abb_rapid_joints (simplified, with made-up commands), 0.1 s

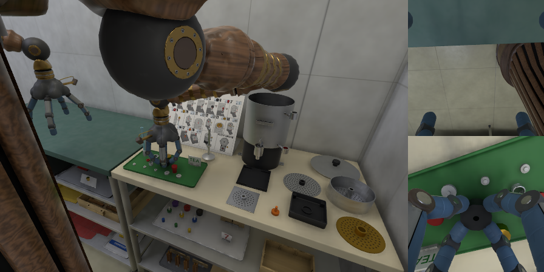R joints 22 81 -112 120 71 -75 72, 460 29 43, 0 1 -100, 87 50 0, 35, tips 0 -26 178, 26 1 178, 0 28 178, -28 0 178. L joints 102 107 -108 142 -94 65 -9, 355 475 188, 1 0 -100, 68 -74 0, 195, tips 0 110 179, 110 0 179, 0 -110 179, -110 0 179. Torso joints 367. Base. Camera -147 -403 548, 82 34 -46, 39 -92 2
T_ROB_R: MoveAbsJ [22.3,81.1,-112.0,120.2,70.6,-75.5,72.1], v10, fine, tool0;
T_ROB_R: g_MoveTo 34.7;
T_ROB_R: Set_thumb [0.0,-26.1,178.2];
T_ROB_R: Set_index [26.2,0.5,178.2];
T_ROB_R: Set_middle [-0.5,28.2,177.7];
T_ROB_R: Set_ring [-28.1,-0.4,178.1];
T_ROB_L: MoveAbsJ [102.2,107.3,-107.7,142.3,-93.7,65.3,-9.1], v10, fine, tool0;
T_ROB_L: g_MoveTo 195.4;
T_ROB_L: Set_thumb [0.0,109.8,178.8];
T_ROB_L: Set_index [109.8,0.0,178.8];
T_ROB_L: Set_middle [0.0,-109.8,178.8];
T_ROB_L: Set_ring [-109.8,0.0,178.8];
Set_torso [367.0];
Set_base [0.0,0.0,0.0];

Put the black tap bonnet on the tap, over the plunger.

T_ROB_R: MoveAbsJ [25.2,83.8,-110.6,122.7,73.2,-75.9,70.1], v200, fine, tool0;
T_ROB_R: g_MoveTo 20.0;
T_ROB_R: Set_thumb [0.0,-9.7,169.4];
T_ROB_R: Set_index [1.8,0.3,164.5];
T_ROB_R: Set_middle [-0.3,4.6,165.0];
T_ROB_R: Set_ring [-3.5,-0.2,164.6];
T_ROB_L: MoveAbsJ [102.1,107.2,-107.9,142.4,-94.0,65.3,-8.9], v10, fine, tool0;
Set_torso [368.5];
Set_base [0.1,0.0,0.0];
